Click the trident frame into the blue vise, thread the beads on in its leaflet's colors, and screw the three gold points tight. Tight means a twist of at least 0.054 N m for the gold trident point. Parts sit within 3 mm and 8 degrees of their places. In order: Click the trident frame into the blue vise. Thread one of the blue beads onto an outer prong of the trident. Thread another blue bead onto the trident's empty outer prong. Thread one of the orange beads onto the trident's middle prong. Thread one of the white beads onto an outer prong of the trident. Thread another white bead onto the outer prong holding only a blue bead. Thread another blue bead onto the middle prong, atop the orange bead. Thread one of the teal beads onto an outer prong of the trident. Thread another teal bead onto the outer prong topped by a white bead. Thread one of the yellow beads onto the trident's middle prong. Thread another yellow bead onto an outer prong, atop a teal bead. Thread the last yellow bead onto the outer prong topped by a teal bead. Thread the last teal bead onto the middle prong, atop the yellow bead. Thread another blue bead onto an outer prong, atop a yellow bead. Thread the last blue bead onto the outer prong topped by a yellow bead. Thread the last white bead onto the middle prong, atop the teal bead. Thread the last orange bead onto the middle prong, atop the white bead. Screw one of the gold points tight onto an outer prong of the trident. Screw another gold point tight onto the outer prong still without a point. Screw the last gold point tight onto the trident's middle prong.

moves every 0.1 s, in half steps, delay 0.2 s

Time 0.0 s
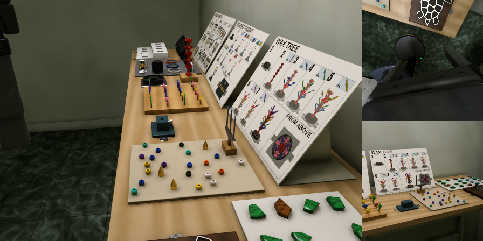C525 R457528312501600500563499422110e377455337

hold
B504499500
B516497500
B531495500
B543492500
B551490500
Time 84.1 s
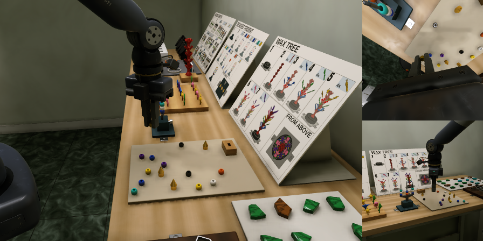C525 R481581422501600500588499453012e431464386

R509442582
R511450584
R511464584
R511482578
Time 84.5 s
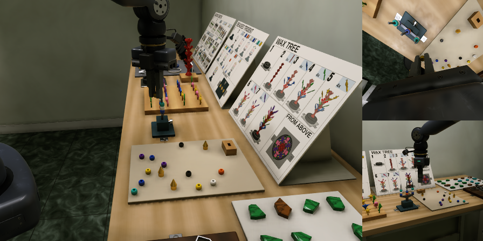C525 R483567440501600500588499453012e429465391

R506498552
R503508526
hold
R500500500
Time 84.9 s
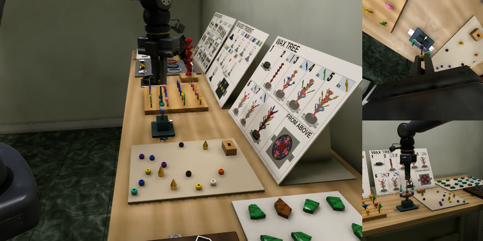C525 R485565454501600500588499453012e432469399

hold
hold
R500500498
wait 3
R500504496
R500512496
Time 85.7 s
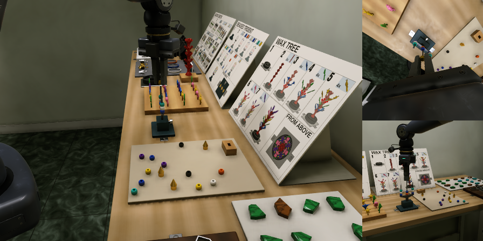C525 R485565455501600501588500453012e432470400

R500518498
R500526498
R500540498
R500552498
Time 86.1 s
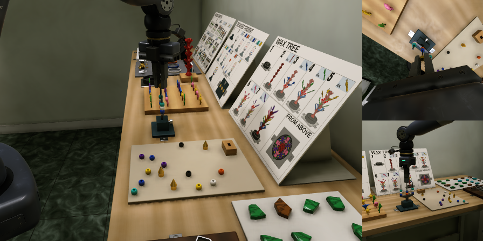C525 R486568455501600500588500453012e433471401

R500546498
R500530498500500500512
R500514498
hold
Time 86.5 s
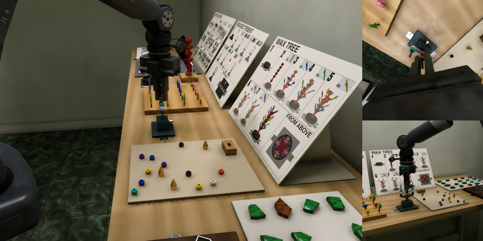C525 R486578455500600500588500453012e436474404

hold
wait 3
R498498496
hold
R498496498
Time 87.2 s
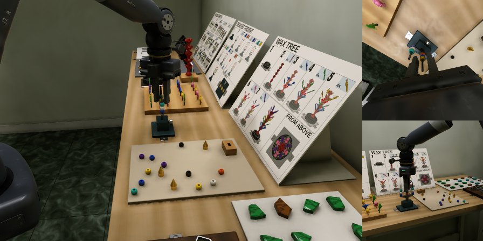C525 R486580455501600500588499453024e436475404

hold
hold
hold
R500488498
R500470498
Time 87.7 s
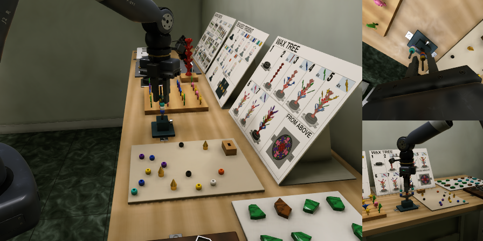C525 R485579455501600500588499453024e436474404

R500444498
R502428492
R511438462
R521464425
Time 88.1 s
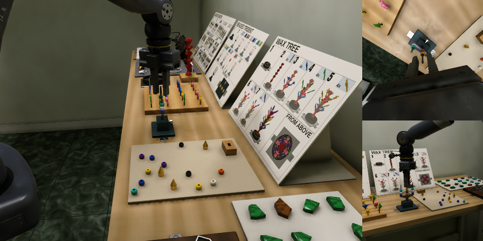C525 R486571455501600500588499453024e434472402

R528490405
R530508401
R528526401
R528536405
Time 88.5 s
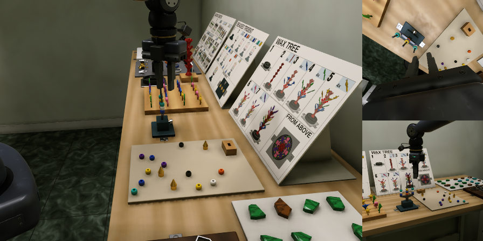C525 R491565439501600501588500453024e432467393

R528540407
R526542405
R526544407
R526544407
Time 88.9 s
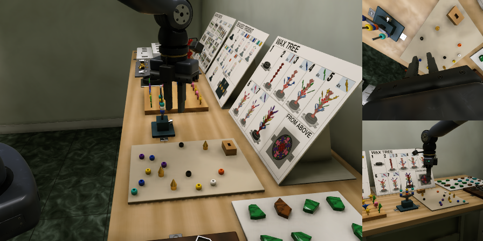C525 R497573418501600501589500453024e436466385

R528542407
R529542409
R527542409500500500500
R525542413
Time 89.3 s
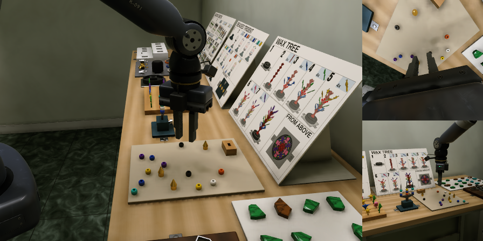C525 R504583398501600500588500453024e443468379

R521540429
R514538451
R507532474
R502526490
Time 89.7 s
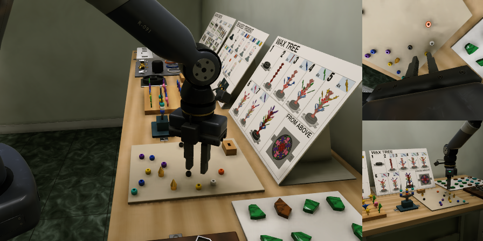C525 R509592381500600501589500453024e451472372

R498514498
hold
hold
hold
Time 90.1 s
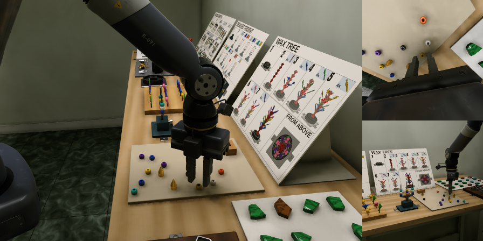C525 R510597379501600500589500453024e454475371

R500500500
R500500502
hold
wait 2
R498508498
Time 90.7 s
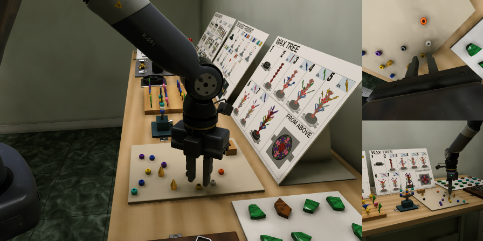C525 R510597379501600500588499453024e454475371

R498518498
R498520500
R498518500
hold
hold
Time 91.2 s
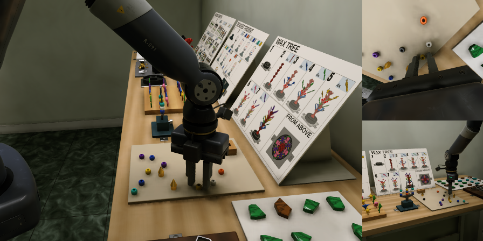C525 R510600379501600500588500453024e456477371

hold
R500500500500500500476
hold
hold
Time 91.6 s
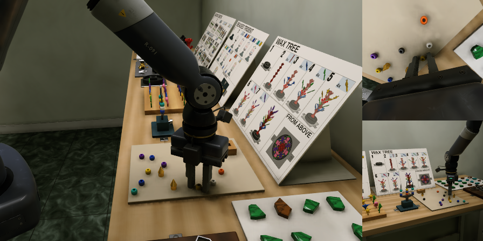C525 R510601379501600500588499453024e457477371

hold
hold
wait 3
R498486500
R496474504
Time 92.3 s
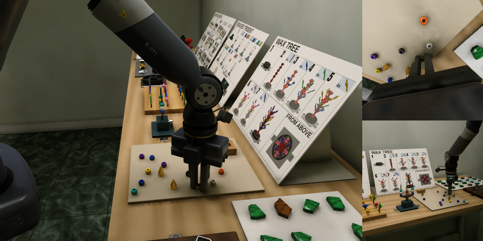C525 R510602379501600500588500453012e457477371

R491462524
R484454551
R479452573
R473452585
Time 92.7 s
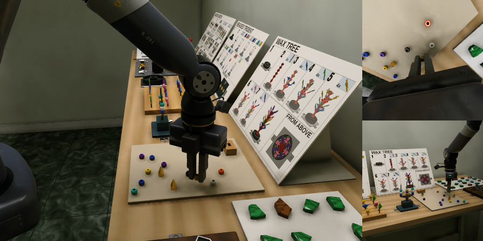C525 R508595383501600500588499453012e454475372

R473452589
R473454589
R473454587
R473454589
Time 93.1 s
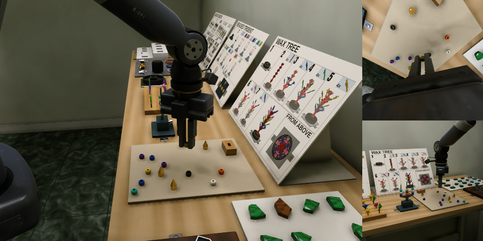C525 R503585402501600500588499453012e445470379

R473454589
R473454589
R473454589
R473454589
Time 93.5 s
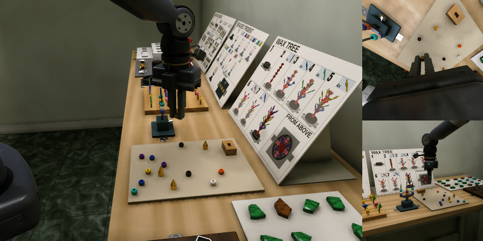C525 R497575421501600500588499453012e438467386

R473458589
R472464593
R472476595
R474488593
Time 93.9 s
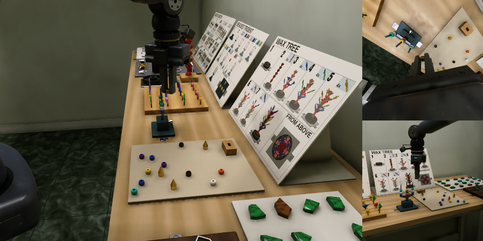C525 R491565442501600500588500453012e434467393

R477502577
R482514557
R489520532
R494522512
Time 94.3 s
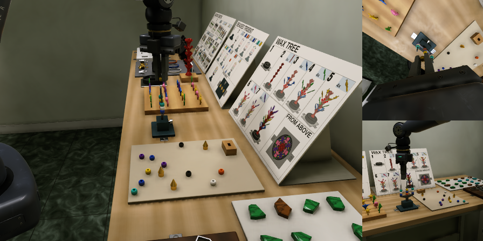C525 R486564460500600500589500453012e433471402

R500512502
R500504498500502498500
hold
R498498496500500500500
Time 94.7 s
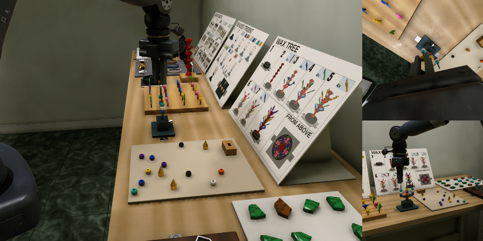C525 R485568464500600501588500453012e434474406

hold
R500500498
R500504498
R500512496
R500522496
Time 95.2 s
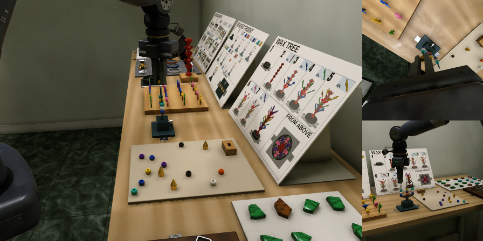C525 R485568464501600500588499453012e434474406

R500528498
R500532498
R500530498502500500512
R500518498
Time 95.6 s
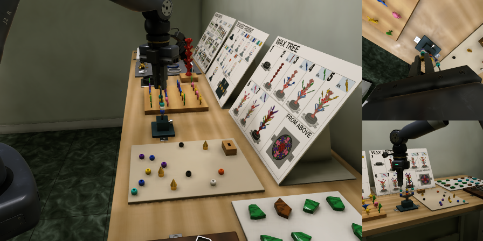C525 R485572463501600500588499453012e435475407

hold
hold
hold
hold
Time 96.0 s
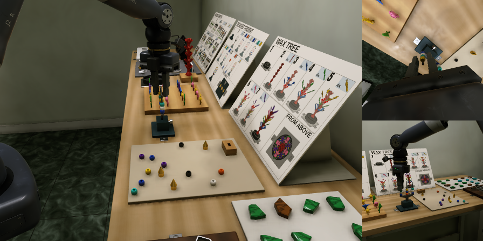C525 R485577463501600501588500453024e436477408

hold
hold
R498498496
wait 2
R500498498
hold
R500496498
R500486498
R500470496
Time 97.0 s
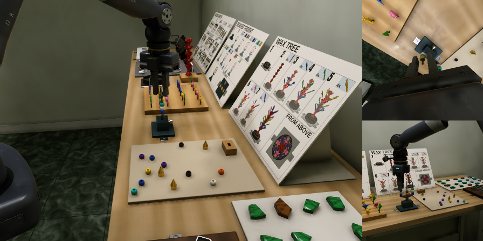C525 R485577463501600501588500453024e436476408

R500446492
R497432482500504500500
R494448448500512500500
R493480414500518500500
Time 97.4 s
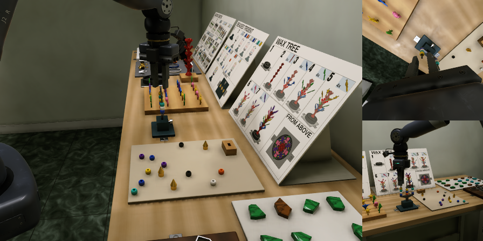C525 R485568462501600501588500453024e434474406

R492512400500520500500
R492534402500522500500
R492544404498522500500
R492546404498522500500
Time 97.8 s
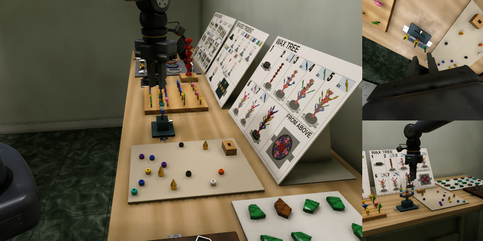C525 R483566445501600501581500441024e430466395

R492546402500524500500
R492546404500522500500
R492546404500522500500
R492546406500522500500
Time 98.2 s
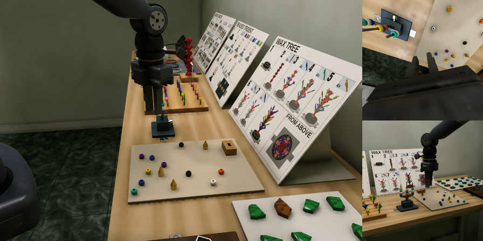C525 R482577424501600501569500428024e430463387

R492546406500522500500
R493546410498520500500
R493544428498516500500
R496540450500512500500
